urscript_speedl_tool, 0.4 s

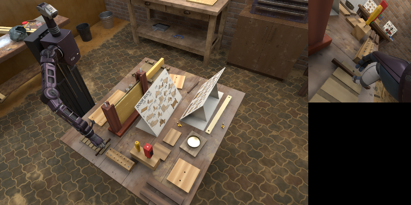R -455 1187 634, 0 100 0, 83 0 -56, 21, tips 13 23 104, 20 56 105, 5 56 106, -8 34 55, -18 32 50. Base. Camera 1232, -6 77 64, 100 8 0

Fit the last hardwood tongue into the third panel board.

speedl(in_tool([0.000, 0.002, 0.049, 0.00, 0.00, 0.00]), a=5)
rq_move(188)
set_thumb([0.000, 0.000, 0.000])
set_index([0.000, 0.000, 0.000])
set_middle([0.000, 0.000, 0.000])
set_ring([0.000, 0.000, 0.000])
set_little([0.000, 0.000, 0.000])
set_base([0.000, 0.000, 0.000])
